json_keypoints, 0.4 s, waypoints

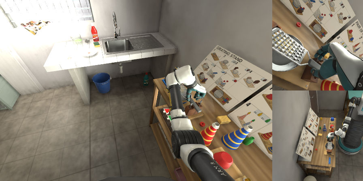R 563 -347 123, -13 -5 -99, 27 -96 1, 36, tips 15 21 125, 24 72 126, 6 73 125, -10 40 66, -22 39 59. Base. Head -1 43. Camera 92 -4 657, 71 -1 -70, -1 -100 0
{"arm": {"points": [578.2, -341.9, 242.0, 555.1, -320.4, 122.8, 570.3, -374.5, 123.4], "thumb": [15.3, 21.3, 124.6], "index": [24.2, 72.4, 125.7], "middle": [6.0, 72.7, 125.5], "ring": [-9.8, 40.1, 65.7], "little": [-21.7, 39.5, 59.1]}, "base": [0.0, 0.0, 0.000], "head": [-0.010, 0.742]}

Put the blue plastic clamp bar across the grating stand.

{"arm": {"points": [617.3, -322.9, 305.2, 594.2, -301.4, 186.1, 609.3, -355.5, 186.6], "thumb": [15.2, 21.4, 124.6], "index": [24.2, 72.3, 125.8], "middle": [5.9, 73.3, 125.5], "ring": [-9.9, 40.4, 65.8], "little": [-21.5, 39.5, 59.2]}, "base": [0.1, 0.0, 0.000]}
